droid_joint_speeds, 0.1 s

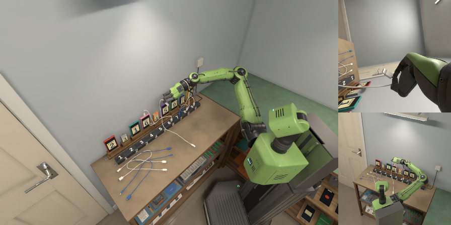R joints 6 116 102 22 68, 557 -354 362, 85 -2 -53, 30 85 44, 0, tips 17 39 107, 19 51 108, 7 45 62, -10 43 56. Torso joints 571. Base. Camera 572 401 1041, -4 -70 -72, -100 9 -3

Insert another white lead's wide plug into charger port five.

[-0.23, 0.05, 0.42, -1.26, -0.37, 1.00, 0.000, 0.000, 0.000, 0.000, 0.000, 0.000, 0.000, 0.000, 0.000, 0.000, 0.000, 0.000, 0.000, 0.000, 0.000, 0.00]
